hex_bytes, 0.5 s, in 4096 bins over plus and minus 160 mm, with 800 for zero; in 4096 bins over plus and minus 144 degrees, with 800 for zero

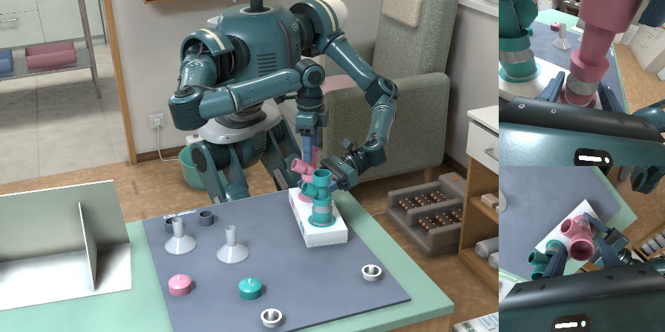R 113 713 1438, 0 100 0, 32 0 95, 57. L 107 823 1436, -88 28 -39, -40 0 92, 62. Base. Camera 1673, -3 46 89, 100 6 0

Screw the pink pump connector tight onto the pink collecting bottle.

800800800800800800B688037FA801800800800973800800800
